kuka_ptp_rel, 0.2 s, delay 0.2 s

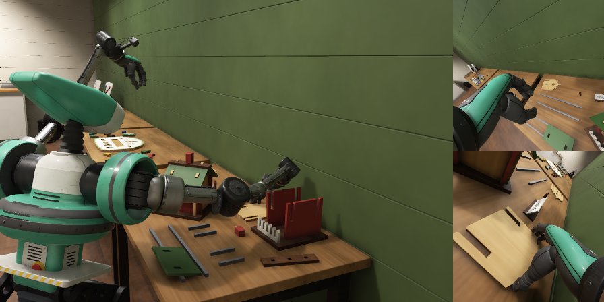R joints 83 46 -38 39 90 -86 -74, 653 -439 10, 4 1 -100, 53 85 3, 96, tips 15 -20 119, 21 117 118, 4 113 124, -12 107 121, -28 104 103. L joints 126 13 -38 67 46 -109 42, 597 84 479, 24 -17 -96, -97 -8 -23, 28, tips 15 -25 124, 24 -68 125, 6 -68 125, -10 -40 66, -22 -39 59. Torso joints 133. Base. Camera -761 -781 576, 92 33 -23, 34 -94 2

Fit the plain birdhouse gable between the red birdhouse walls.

R: PTP_REL {A1 -1.48, A2 1.48, A3 0.43, A4 3.61, A5 0.14, A6 0.91, A7 1.19}
L: PTP_REL {A1 0.00, A2 0.02, A3 0.02, A4 0.11, A5 0.01, A6 -0.07, A7 0.05}
